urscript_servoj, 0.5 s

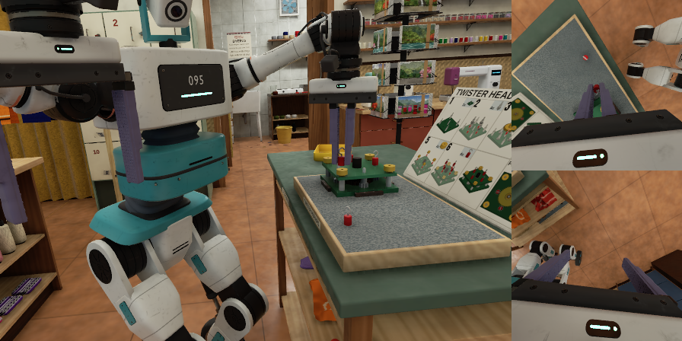R joints -3 109 24 117 -64 99 -147, 330 -386 218, 0 0 -100, 0 -100 0, 128. L joints 115 25 -106 93 -67 85 -14, 461 95 153, -1 1 -100, -98 -21 1, 14. Torso joints 272. Base. Camera 707 -564 333, -56 78 -28, 82 57 -6
servoj([-0.0495, 1.8982, 0.4124, 2.0374, -1.1145, 1.7260, -2.5613]) # right
rq_move(0) # right
servoj([2.0069, 0.4285, -1.8500, 1.6162, -1.1726, 1.4863, -0.2442]) # left
rq_move(226) # left
set_torso([0.272])
set_base([0.000, 0.000, 0.0000])

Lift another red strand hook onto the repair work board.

servoj([-0.0472, 1.8946, 0.4113, 2.0369, -1.1151, 1.7278, -2.5624]) # right
servoj([1.8725, 0.3131, -1.8941, 1.5400, -1.2696, 1.3674, -0.2080]) # left
rq_move(254) # left
set_base([0.000, 0.000, -0.0004])
